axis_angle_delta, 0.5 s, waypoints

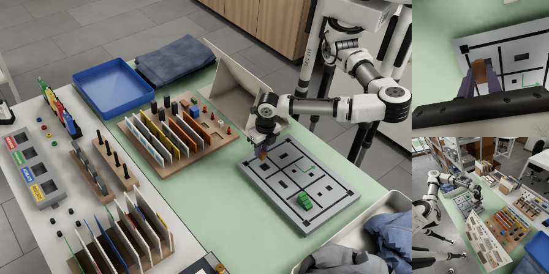R 642 -43 102, 0 -1 -100, -97 26 0, 23. Base. Camera 1493 403 1138, -54 -45 -71, -64 77 0

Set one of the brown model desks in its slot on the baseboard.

position: 1.7 10.4 -1.0; rotation: -0.08 0.34 0.94 0.9; gripper: 0.1
base: 0.1 0.0 0.0
